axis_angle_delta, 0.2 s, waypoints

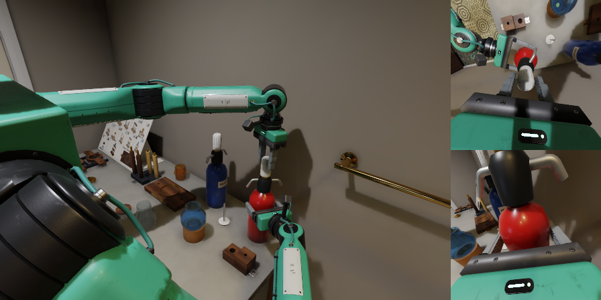R 681 -131 144, 53 83 -16, 84 -54 0, 89. L 678 -135 317, 0 0 -100, 40 92 0, 45. Base. Camera 58 -484 700, 68 58 -44, 66 -75 3

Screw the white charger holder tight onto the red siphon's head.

right position: 0.0 0.0 0.1; rotation: -0.45 0.68 -0.58 0.1; gripper: 7.2
left position: 0.0 0.0 0.0; rotation: 0.03 0.03 1.00 2.0
base: 0.0 0.0 0.0
